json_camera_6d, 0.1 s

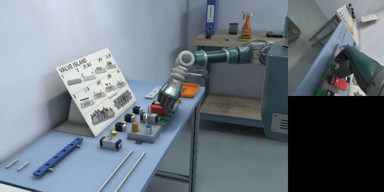R 98 66 1252, -23 88 41, -37 31 -88, 15, tips 16 26 124, 15 68 125, 7 43 74, -10 41 66, -21 40 59. Base. Camera 556, -1 -94 -34
{"arm": {"position": [0.098, 0.066, 1.252], "rotation": [0.901, 0.354, -0.252, -0.367, 0.312, -0.876], "gripper": 0.015, "thumb": [0.016, 0.026, 0.124], "index": [0.015, 0.068, 0.125], "middle": [0.007, 0.043, 0.074], "ring": [-0.010, 0.041, 0.066], "little": [-0.021, 0.040, 0.059]}, "base": [0.000, 0.000, 0.000]}

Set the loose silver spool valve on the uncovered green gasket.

{"arm": {"position": [0.098, 0.057, 1.249], "rotation": [0.901, 0.352, -0.253, -0.368, 0.311, -0.876], "gripper": 0.015, "thumb": [0.016, 0.026, 0.124], "index": [0.015, 0.068, 0.125], "middle": [0.007, 0.043, 0.074], "ring": [-0.010, 0.041, 0.066], "little": [-0.021, 0.039, 0.059]}, "base": [0.000, 0.000, 0.000]}
